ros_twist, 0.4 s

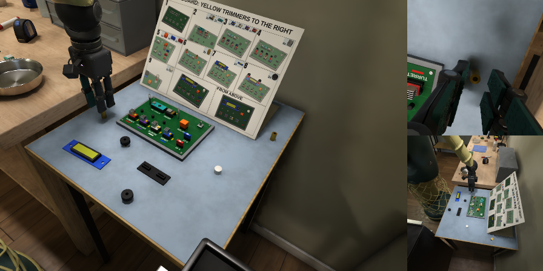R 642 0 57, 0 -1 -100, -30 95 -1, 26. Base. Camera 474 -584 494, 50 52 -70, 77 -63 9

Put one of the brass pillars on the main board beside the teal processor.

twist: {linear: {x: -0.003, y: 0.001, z: -0.007}, angular: {x: -0.01, y: -0.01, z: 0.01}}
gripper: {position: 0.026}
cmd_vel: {linear: {x: 0.000, y: 0.000}, angular: {z: 0.000}}
